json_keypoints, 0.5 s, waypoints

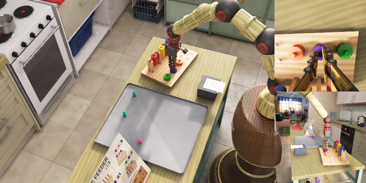R 523 -411 75, 0 0 -100, 52 85 0, 10. Base. Camera 557 1012 1580, 9 -63 -77, -100 -6 -7
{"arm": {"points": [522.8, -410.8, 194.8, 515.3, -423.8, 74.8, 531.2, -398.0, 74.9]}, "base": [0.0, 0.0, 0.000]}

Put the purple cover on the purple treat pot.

{"arm": {"points": [522.5, -410.4, 192.1, 515.8, -422.3, 72.0, 530.2, -398.9, 72.1]}, "base": [-0.1, -0.2, 0.000]}
